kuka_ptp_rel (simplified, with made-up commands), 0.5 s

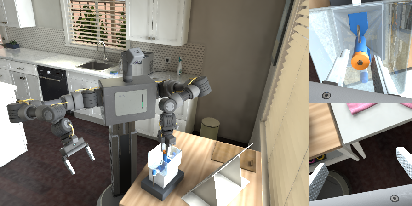R joints 100 76 -85 130 -66 -1 -69, 479 -354 284, 47 33 -82, 58 -82 0, 110. L joints 114 13 -110 109 -69 18 106, 474 96 242, 0 0 -100, 98 19 0, 36. Torso joints 815. Base. Camera 1372 -379 1016, -83 36 -42, 38 92 4

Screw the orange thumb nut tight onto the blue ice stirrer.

L: PTP_REL {A1 -0.91, A2 0.26, A3 1.37, A4 0.10, A5 -1.43, A6 -0.58, A7 12.27}
L: GRIP(11.7)
